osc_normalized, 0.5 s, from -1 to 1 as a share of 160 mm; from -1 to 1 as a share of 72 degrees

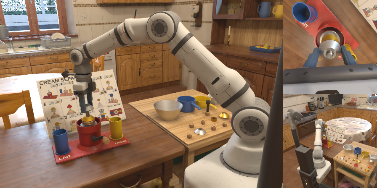R 633 296 196, 0 0 -100, 63 -78 0, 56. Base. Camera -256 676 582, 75 -57 -33, -61 -79 -3

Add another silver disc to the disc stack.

[0.003, 0.001, -0.238, 0.000, 0.000, 0.000, 0.13, 0.000, 0.000, 0.000]
